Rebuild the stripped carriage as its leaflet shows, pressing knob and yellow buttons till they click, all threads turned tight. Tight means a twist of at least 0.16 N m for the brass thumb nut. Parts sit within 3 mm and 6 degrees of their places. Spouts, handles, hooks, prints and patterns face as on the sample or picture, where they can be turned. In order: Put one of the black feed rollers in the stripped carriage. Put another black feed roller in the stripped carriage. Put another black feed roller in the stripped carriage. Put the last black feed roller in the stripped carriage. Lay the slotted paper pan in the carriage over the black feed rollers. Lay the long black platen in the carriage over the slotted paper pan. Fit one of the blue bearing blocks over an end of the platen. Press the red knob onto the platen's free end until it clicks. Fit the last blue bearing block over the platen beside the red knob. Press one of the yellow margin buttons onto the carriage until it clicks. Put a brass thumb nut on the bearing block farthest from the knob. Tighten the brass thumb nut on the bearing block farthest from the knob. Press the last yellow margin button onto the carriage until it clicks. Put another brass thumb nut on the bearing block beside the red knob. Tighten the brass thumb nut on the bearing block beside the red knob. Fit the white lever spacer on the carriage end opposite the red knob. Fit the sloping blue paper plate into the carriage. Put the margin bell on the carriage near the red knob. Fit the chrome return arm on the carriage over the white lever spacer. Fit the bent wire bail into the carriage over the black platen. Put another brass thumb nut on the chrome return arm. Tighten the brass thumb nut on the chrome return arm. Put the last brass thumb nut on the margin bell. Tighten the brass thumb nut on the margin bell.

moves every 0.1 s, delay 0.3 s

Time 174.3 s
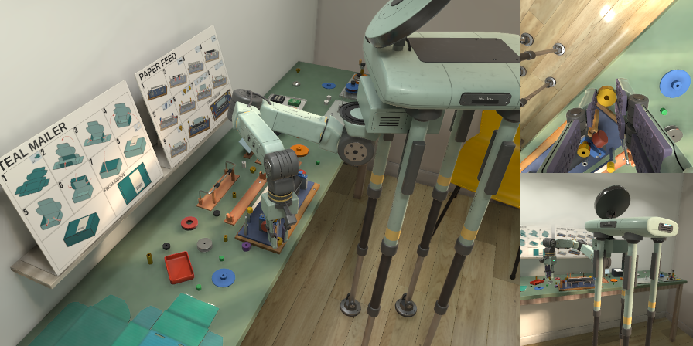C537 R514725474500600500406500466022e487673559

hold
hold
B499499499
B498494494
R500500500 B496488488
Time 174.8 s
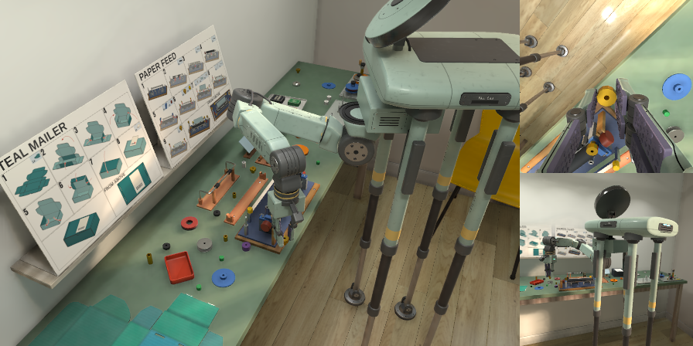C537 R516723473500600500406501466022e487672558

B494482481
B492477476
B489471470
B488467466
B487464463
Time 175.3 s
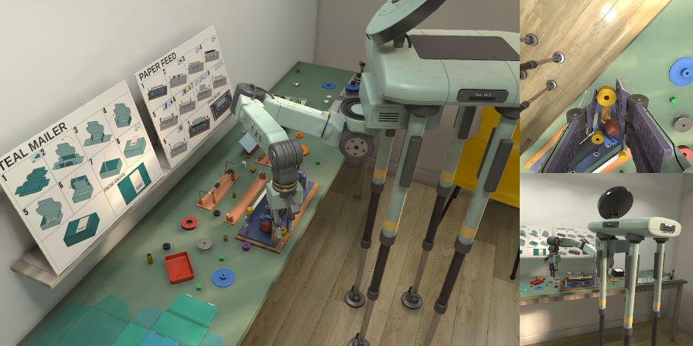C537 R514724486501600500404501471022e490673572

B486462460
B484460458
B484460458
B485460459
B485461459
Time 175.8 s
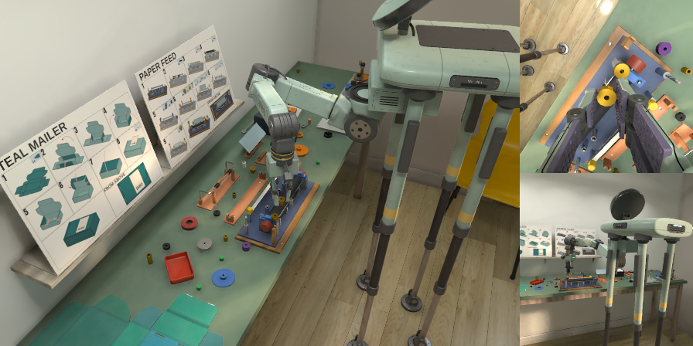C537 R515724523501600500401501485022e504673612

B486463461
B487466464
B489470468
B491474473
B493479478
